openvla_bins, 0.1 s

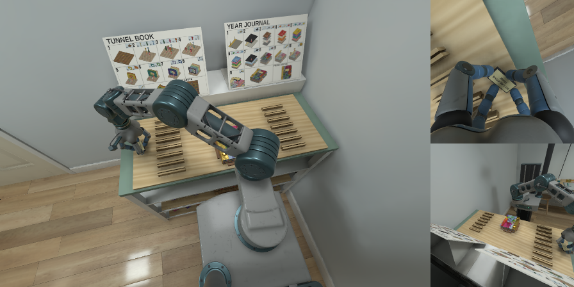R -354 10 807, 0 53 85, -49 -73 46, 56, tips 0 -37 157, 23 0 157, 0 39 157, -24 0 158. Base. Head -10 58. Camera 738, 0 -53 -85

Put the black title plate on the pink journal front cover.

141 123 123 128 122 118 66 128 128 128 128 128 128 128 128 128 128 128 128 128 128 128 128 128
